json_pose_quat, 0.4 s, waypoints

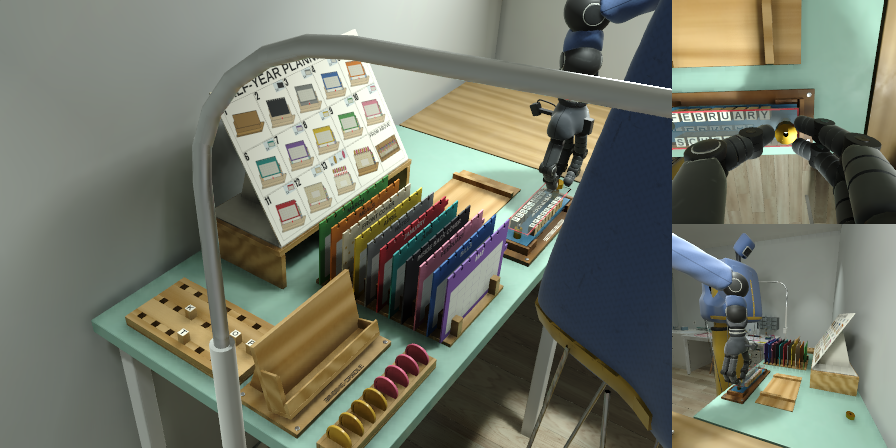R 606 -394 77, 0 1 -100, 27 -96 -1, 21, tips 0 -23 176, 15 21 178, -15 21 178. Base. Camera -278 716 856, 71 -44 -56, -53 -85 0
{"arm": {"position": [0.606, -0.394, 0.077], "rotation": [0.003, -0.991, -0.134, 0.002], "gripper": 0.021, "thumb": [0.000, -0.023, 0.176], "index": [0.015, 0.021, 0.178], "middle": [-0.015, 0.021, 0.178]}, "base": [0.000, 0.000, 0.000]}

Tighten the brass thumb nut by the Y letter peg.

{"arm": {"position": [0.607, -0.394, 0.074], "rotation": [0.004, -0.996, -0.087, 0.003], "gripper": 0.004, "thumb": [0.000, -0.013, 0.173], "index": [0.015, 0.014, 0.176], "middle": [-0.015, 0.014, 0.176]}}
